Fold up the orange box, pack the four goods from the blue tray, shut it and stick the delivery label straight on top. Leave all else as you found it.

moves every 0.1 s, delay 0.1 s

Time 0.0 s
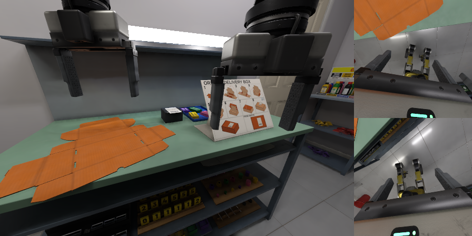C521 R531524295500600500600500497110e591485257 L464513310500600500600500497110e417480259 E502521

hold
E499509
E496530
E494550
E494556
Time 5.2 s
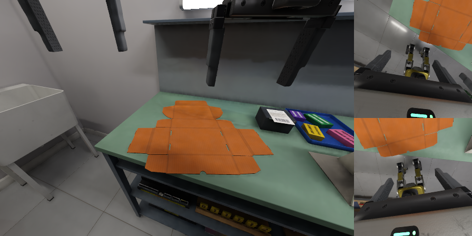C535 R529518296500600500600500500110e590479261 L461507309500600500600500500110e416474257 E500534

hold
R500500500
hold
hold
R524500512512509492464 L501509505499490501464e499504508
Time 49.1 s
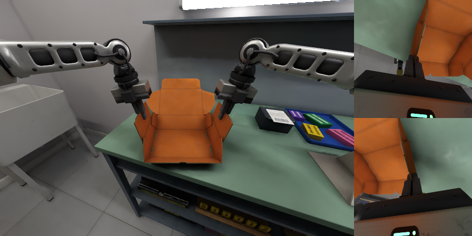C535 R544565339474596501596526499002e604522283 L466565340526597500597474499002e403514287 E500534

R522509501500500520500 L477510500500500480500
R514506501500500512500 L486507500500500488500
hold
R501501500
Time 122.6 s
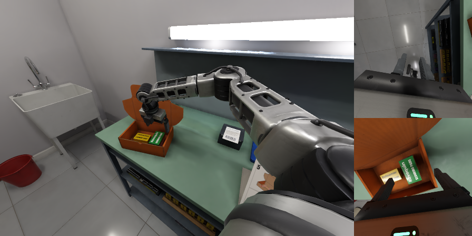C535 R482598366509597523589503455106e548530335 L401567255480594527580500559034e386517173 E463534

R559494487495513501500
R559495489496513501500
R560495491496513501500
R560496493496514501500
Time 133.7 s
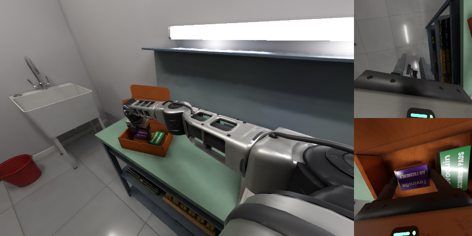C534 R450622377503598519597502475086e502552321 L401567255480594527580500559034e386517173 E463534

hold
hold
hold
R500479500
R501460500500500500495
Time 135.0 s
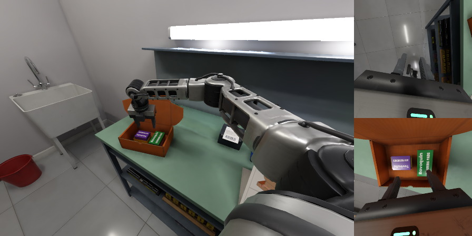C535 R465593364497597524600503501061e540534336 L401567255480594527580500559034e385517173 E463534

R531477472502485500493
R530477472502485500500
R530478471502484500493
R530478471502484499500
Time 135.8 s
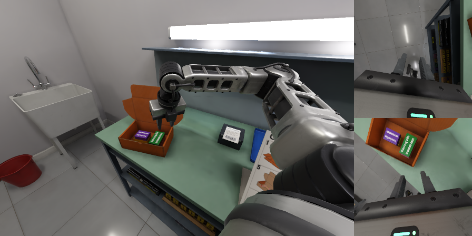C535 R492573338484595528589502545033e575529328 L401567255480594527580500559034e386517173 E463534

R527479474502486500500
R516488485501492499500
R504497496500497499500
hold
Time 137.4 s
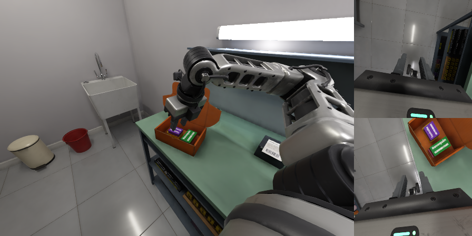C535 R501567330480594528580500560033e582529324 L401567255480594527580500559034e386517173 E463534

B499500548
B500500535
R501500500 L500500501 B500500520
B501500506
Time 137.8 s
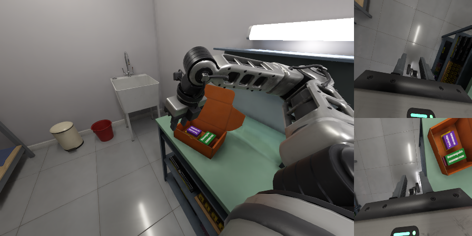C534 R501567330480594528580500559033e582529325 L401567255480594527580500559034e386517172 E463534

R502499500 L501500501 B507500497
B517500493
R499501502 B528500491
B537500488
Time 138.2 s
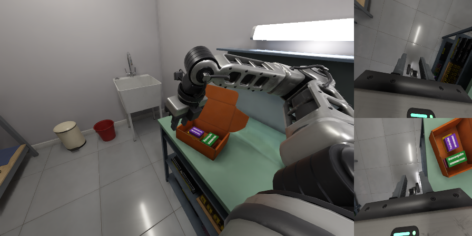C534 R501566330480594528580500559033e582529326 L401567255479594527580500559034e384517176 E463534

B545499485
B552499483
B558499482
B563499480
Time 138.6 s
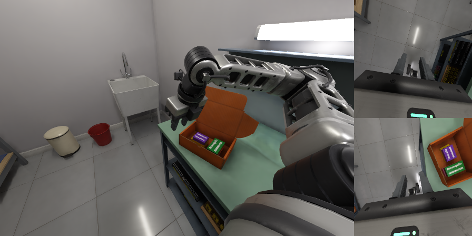C534 R501566330480594528580500559033e581529326 L401567255480594527580500559034e383517177 E463534

B566499479
L500500501 B567499478
B566498478
B564498479
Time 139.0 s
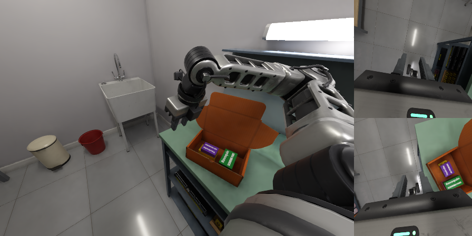C535 R501566330480594528580500559033e583529324 L401567255480594527580500559034e386517173 E463534

B560499480
B556499482
B550499484
B543500486
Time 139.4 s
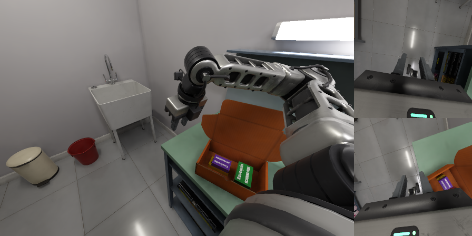C535 R501566330480594528580500559033e582529326 L401567255480594527580500559034e384517176 E463534

B534500489
B524500492
B515500495
B506500497
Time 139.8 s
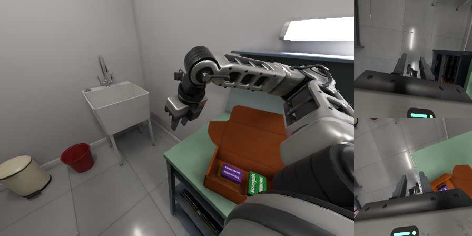C535 R501567330480594527580500559033e583529324 L401567255480594527580500559034e385517174 E463534

B500500495
B497500488
B497500479
B498500470
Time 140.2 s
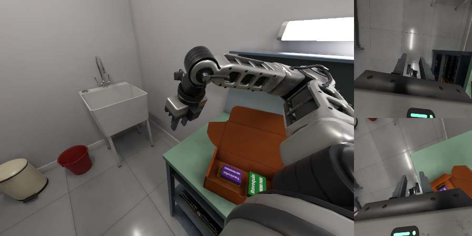C534 R501566330480594528580500559033e584529323 L401567255480594527580500559034e385517175 E463534

L500500501 B498500462
R501500500 B496500454
B495500447
L501500500 B495500441
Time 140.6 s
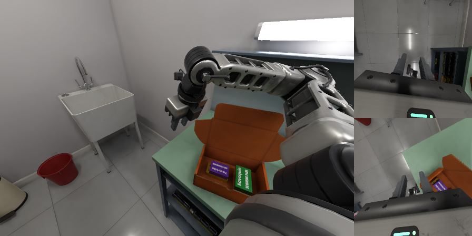C535 R502566330480594528580500559033e586529322 L401567255480594527580500559034e385517176 E463534

B495501436
L500500501 B494501431
B493500427
B493500424
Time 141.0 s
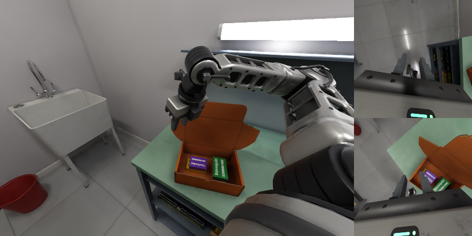C535 R502566330480594528580500559033e587529321 L401567256480594527580500559034e385516177 E463534

R501500500 B493500421
B492501420
B492501419
B493501420
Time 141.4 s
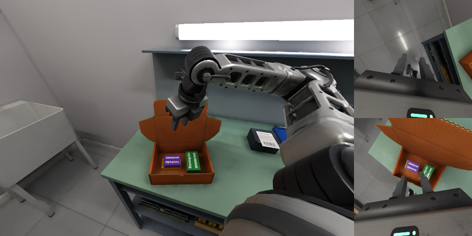C535 R502566330480594528580500559033e587529321 L401567256480594527580500559034e384516177 E463534

B493500421
B493500423
B493500426
B494501430
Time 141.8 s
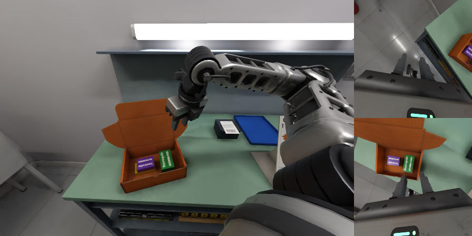C535 R502566330480594528580500560033e586529321 L401567256480594527580500559034e384516177 E463534

B494501435
B494500441
B495500447
B496500454
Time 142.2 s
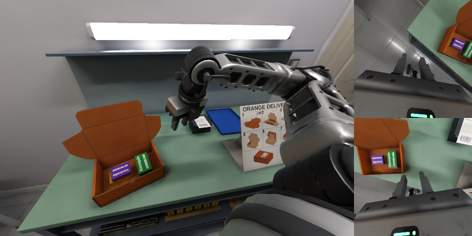C535 R502566330480594528580500560033e583529324 L401567256480594527580500559034e386516174 E463534

B497500461
R499500500 L499500499 B497500469
R499500500 B498500477
L500500499 B499500486
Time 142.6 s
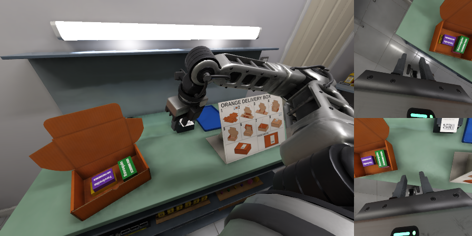C535 R502566330480594528580500560033e584529323 L401567255480594527580500559034e385517174 E463534

B499500494
hold
hold
hold
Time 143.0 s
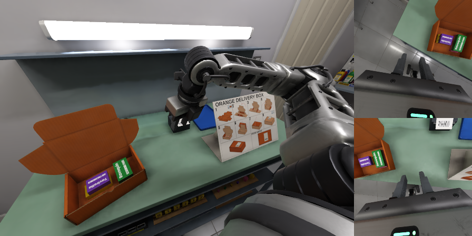C534 R501566330480594528580500559033e583529324 L401567255480594527580500559034e385517173 E463534

hold
R500501500 L500501500
R500506500e500506500 L500506500e500506500
R500513500e500514500 L500513500e500514500
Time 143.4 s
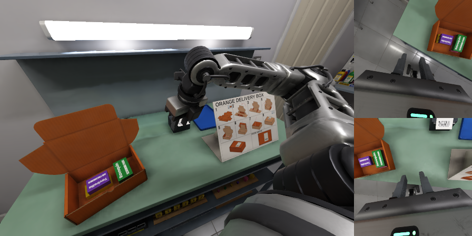C534 R501567330480594528580500559033e583530324 L401567255480594527580500559034e385518173 E463534

R500520500e500520500 L500520500e500520500
R500524500e501522500 L500524500e500522500
R500526500e501523500 L500526500e500523500
R500524500e500523500 L500524500e500523500
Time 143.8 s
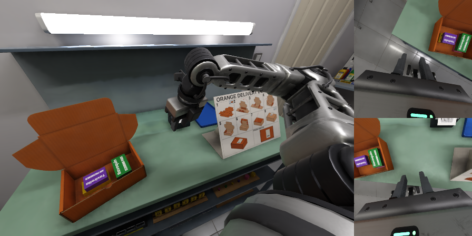C535 R501568330480594528580500559033e583530324 L401568255480594527580500559034e385518173 E463534

R500522500e500522500 L500523500e500522500
R500522500e500521500 L500522500e500522500
R500522500e500522500 L500522500e500522500
R500521500e500522500 L500521500e500521500
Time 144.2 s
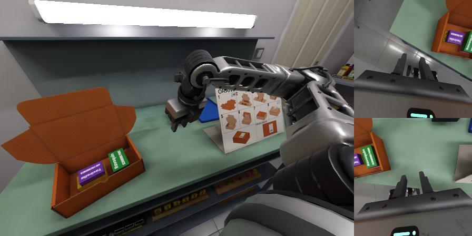C535 R501568330480594528580500559033e583531324 L401568255480594527580500559034e385519173 E463534

R500520500e500521500 L500520500e500520500
R500519500e500520500 L500519500e500520500
R500517500e500519500 L500517500e500520500
R500512500e499516500 L500512500e501516500
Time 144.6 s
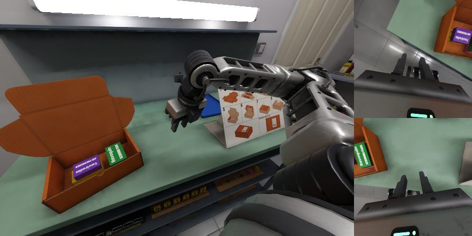C535 R501568330480594528580500559033e583530324 L401568255480594527580500559034e385517173 E463534

Le501507500
hold
hold
hold
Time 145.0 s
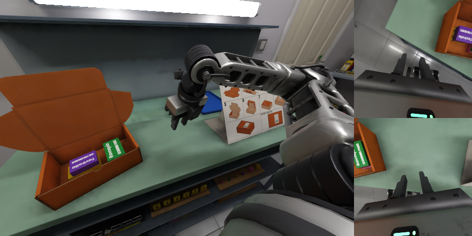C535 R501566330480594528580500559033e583529324 L401566255480594527580500559034e386516173 E463534

hold
E502500
E519500
E548500
E582500
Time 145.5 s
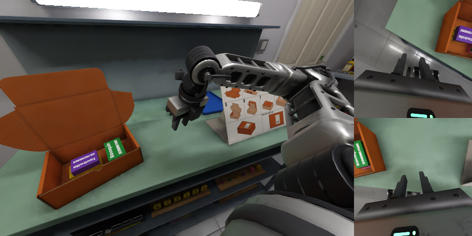C535 R506566330481594528583500556033e587529320 L402567259481594528583500556034e383516178 E466534

E606500
E613500
E600500
E570500
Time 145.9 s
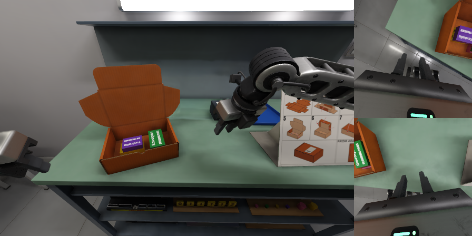C535 R549566317495594534599500516033e619529275 L425567298494594533599500516034e374516232 E491534

hold
hold
hold
hold
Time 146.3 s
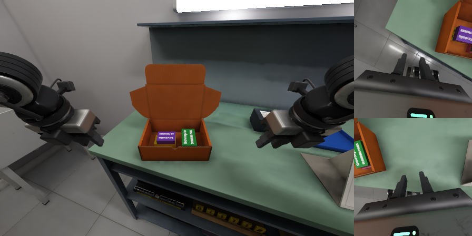C535 R565566307501594534600500498033e625529253 L439567310501594534600500498034e377516254 E501534

hold
hold
R499499502499502501504 L500499502499498499503
R497496513495512505500 L500496512494488494500
R495492525491522509504 L500493523488478489504
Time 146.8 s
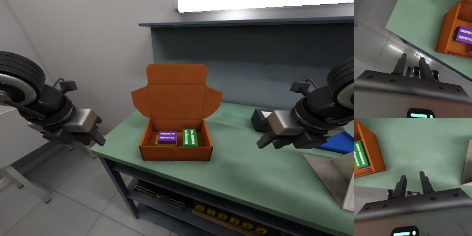C534 R565566307501594534600500496037e625529253 L440566311501594533600500498037e377516255 E501534

R494491530489527511500 L501491528485474487500
R494491530489528511504 L501490528485473487504
R493490530489528511500 L501490528485473487500
R493491531489527511503 L502490530486473486503
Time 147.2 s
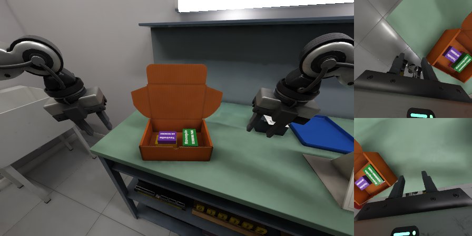C535 R562562321495598517588512453045e617525268 L440562323511599513590485542045e384512266 E501534

R492492532489527511500 L503491531486473486500e516494520
R492493532489528511500 L504493531486473487500
R492496533489528511500 L506495532486473487500
R492498535489527511500e478497522 L507498534485473487500
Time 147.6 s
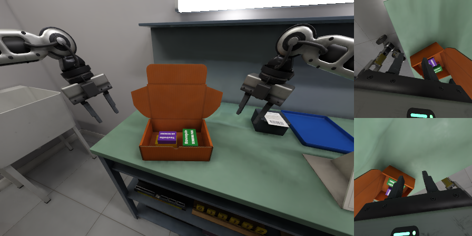C535 R558558335483598504558513419048e608524278 L442558337529596499561482577048e392511276 E501534

R492501536489527511500e477498521 L509501536486473487500
R492504537490528510500 L510503536486473487500
R491506538490528510500 L511504537486472486500
R491505536490526510500 L511505536487474487500
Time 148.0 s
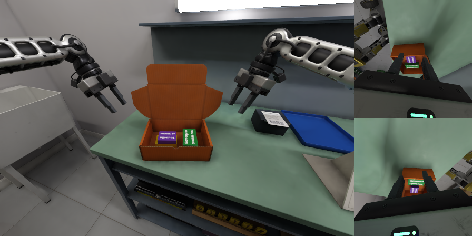C535 R555559351467594498518504402048e597524288 L446559352550586494521495598048e402515287 E501534

R495503522494516507500 L506503523492484492500
R499501507
hold
hold
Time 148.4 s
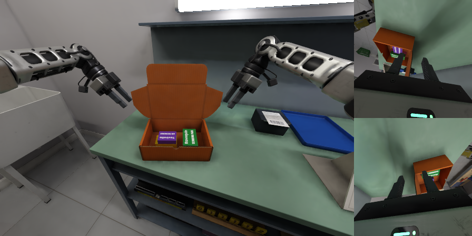C535 R552560358459591498498497400048e592525291 L449560360559580496502504600048e406518291 E501534

hold
hold
R489500501500500500492 L510500500500500500492
R478500502499500500482 L521500500500500500482
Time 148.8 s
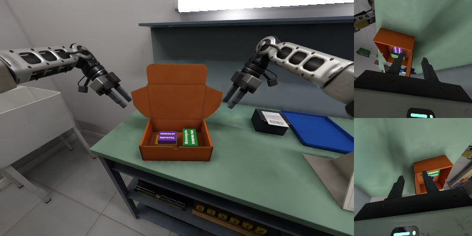C535 R552560358459591498498497400048e592525292 L449560360559581496502503600048e406518291 E501534

R473500502 L525501500
R475500501 L523500500499500500500
R484500500 L514499500
L505500500
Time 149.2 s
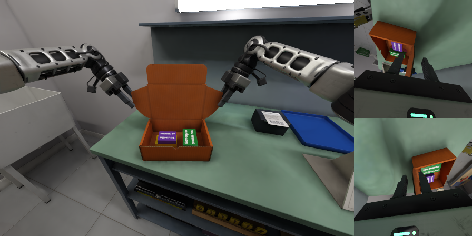C535 R541560359459591497499496400030e587525294 L459560360559581495502504600048e409518293 E501534

hold
R500500500500500500470 L500500500500500500470
hold
hold
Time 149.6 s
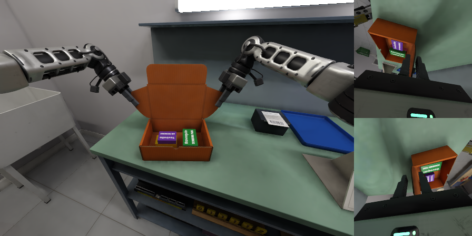C535 R541560359459591497498496400013e587525294 L459560360559581496502504600002e409518293 E501534

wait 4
L500500499
hold
L500500499
hold
hold
R500500500500500500500
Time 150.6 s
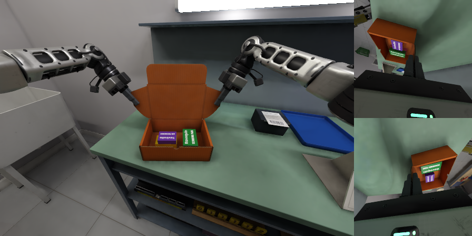C535 R541560359459591497499496400002e587525294 L459560360559581496502504600002e409518292 E501534

R500500498500505500500 L501500497500494500500e492492493
R498500493501516500500 L502500493501484501500
R497500489502523500500 L503500489502478501500
R496500488502524500500 L504500488502476501500
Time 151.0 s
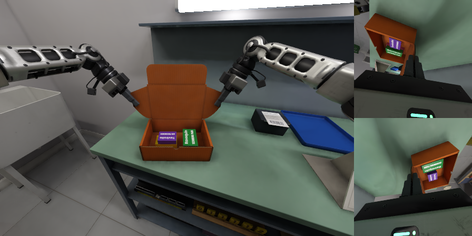C534 R541560357460592504483497402002e591525292 L460560358558581507485502599002e404515289 E501534

R495500489501524500500 L505500489501475501500
R494500490501525500500 L506500490501476501500
R493500491501525500500 L506500490500476500500e492487484
R492500492500524500500 L507500491500476500500e495490488
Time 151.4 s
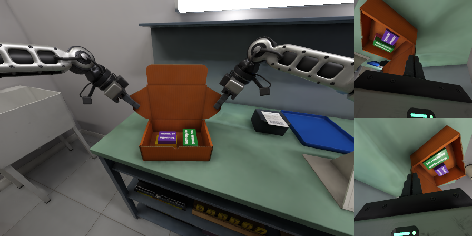C534 R539560352466591523444500417002e602523284 L461560353550581532446500584002e394507276 E501534

R492500492500524500500 L508500492500476500500e500490493
R491500492500525500500e499487497 L508500493500476500500e503490497
R491500493500525500500 L509500493500476500500e506491500
R490500494500524500500 L509500494500476500500e509492504
